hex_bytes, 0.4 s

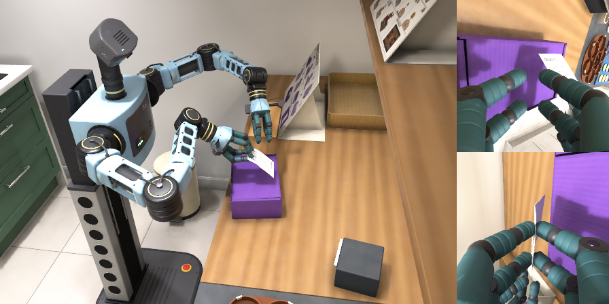R 19 786 1106, 83 56 -2, -56 83 0, 0, tips 18 -4 131, 19 9 130, -19 6 131, -19 -7 131. L 74 800 1208, 9 73 -68, 8 -68 -73, 11, tips 18 13 131, 19 -14 131, -19 -14 131, -19 14 131. Base. Camera 1838, -3 58 82, 100 6 0

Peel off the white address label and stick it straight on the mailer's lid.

7E495D8D37F5800718FFF80080080080080080080080080080080C7F4800800800800800800E67800800800800800800800800800800800800800800800
